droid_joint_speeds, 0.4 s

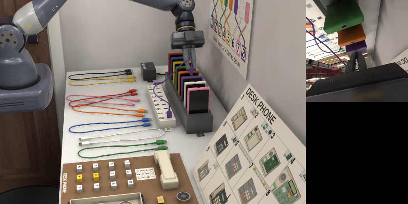R joints 0 59 51 -41 74 -77, 664 -146 983, 0 -63 -77, 100 -1 1, 11. Torso joints 532. Base. Camera 312 -1496 1535, 14 88 -44, 99 -17 -1

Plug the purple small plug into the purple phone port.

[0.02, -0.01, -0.01, -0.01, 0.00, -0.03, 1.00, 0.000, 0.000, 0.000, 0.000]
